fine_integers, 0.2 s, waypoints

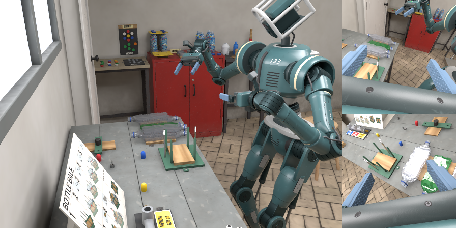R 399 -295 314, 68 50 -54, 50 -85 -16, 97. L 407 216 343, -1 -99 -16, -100 2 -4, 110. Base. Camera 1054 1232 728, -33 -87 -36, -93 36 -2
39916,-29518,31362,-24049,-5414,-12395,9700,40688,21573,34319,12961,-13642,11507,11000,0,0,0

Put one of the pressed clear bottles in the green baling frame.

44877,-25002,24362,-27420,-1413,-9112,9700,40690,21584,34321,12956,-13642,11506,11000,-40,-40,0
